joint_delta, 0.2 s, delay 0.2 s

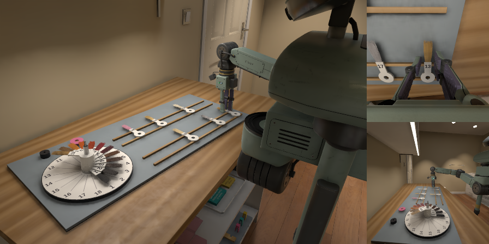R joints 96 103 -85 78 -79 101 -7, 540 -483 36, -7 1 -100, -16 -99 0, 30. Torso joints 574. Base. Camera 120 564 518, 46 -76 -45, -85 -53 3

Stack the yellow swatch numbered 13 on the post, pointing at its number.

R500499499499500499500487 B500500500
